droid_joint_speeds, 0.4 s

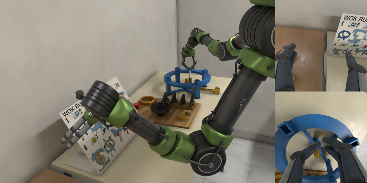R joints 47 44 56 32 -83 112, 570 -678 134, -5 -8 -100, -93 -35 8, 1, tips 0 -9 145, 12 12 146, -12 7 146. L joints 35 20 114 62 -111 76, 591 399 286, 67 0 -74, 0 -100 0, 126, tips 0 75 145, 12 -74 147, -12 -74 147. Torso joints 688. Base. Camera 73 916 719, 46 -79 -41, -88 -47 -8

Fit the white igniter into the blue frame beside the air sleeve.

[0.00, 0.00, -0.07, 0.00, 0.06, -0.03, 1.00, 0.000, 0.000, 0.000, 0.000, 0.000, 0.000, 0.000, 0.000, 0.000, 0.00, 0.00, 0.00, 0.00, 0.00, 0.00, 0.00, 0.000, 0.000, 0.000, 0.000, 0.000, 0.000, 0.000, 0.000, 0.000, 0.000, 0.000, 0.000, 0.000]
